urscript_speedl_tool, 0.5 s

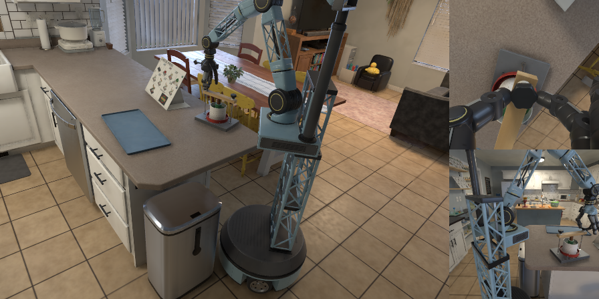R -48 684 1900, -1 100 1, 32 0 95, 31, tips 0 -29 176, 30 103 173, 0 25 178, -30 95 176. Base. Camera 923, 5 52 85, 100 -10 0

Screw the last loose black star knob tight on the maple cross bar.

speedl(in_tool([-0.002, -0.001, 0.000, 0.00, 0.00, 1.66]), a=5)
rq_move(227)
set_thumb([0.000, 0.000, 0.000])
set_index([0.000, 0.000, 0.000])
set_middle([0.000, 0.000, 0.000])
set_ring([0.000, 0.000, 0.000])
set_base([0.000, 0.000, 0.000])
